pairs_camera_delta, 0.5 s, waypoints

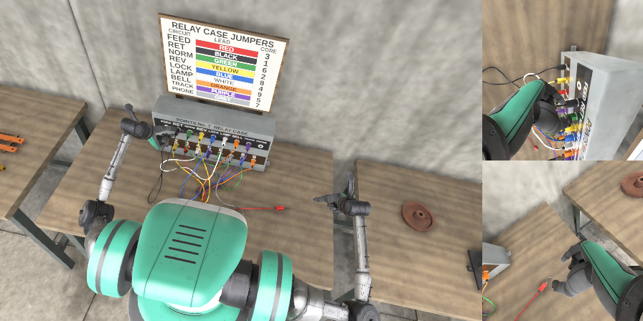R 316 150 1222, -71 7 70, 70 -4 72, 28, tips 15 17 124, 15 76 126, 7 44 74, -10 40 66, -22 39 60. L -287 -117 1287, 78 -21 59, 42 -53 -74, 16, tips 15 -24 125, 16 -68 126, 6 -43 72, -10 -41 65, -21 -39 58. Base. Camera 2055, 11 -59 -80

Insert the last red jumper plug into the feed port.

R: position x=+0 y=+0 z=+0 grip=-1 thumb thumb_x=+0 thumb_y=+0 thumb_z=+0 index index_x=+0 index_y=-1 index_z=+0 middle middle_x=+0 middle_y=+0 middle_z=+0 ring ring_x=+0 ring_y=+0 ring_z=+0 little little_x=+1 little_y=+0 little_z=-1 | L: position x=-1 y=+52 z=-65 rotation rx=+0.7 ry=+0.0 rz=+7.2 grip=+11 thumb thumb_x=+0 thumb_y=+7 thumb_z=+0 index index_x=+0 index_y=-8 index_z=+0 middle middle_x=+0 middle_y=+0 middle_z=+2 ring ring_x=+0 ring_y=+0 ring_z=+1 little little_x=+0 little_y=+0 little_z=+1 | base forward=+0 left=+0 turn_left=+0.0
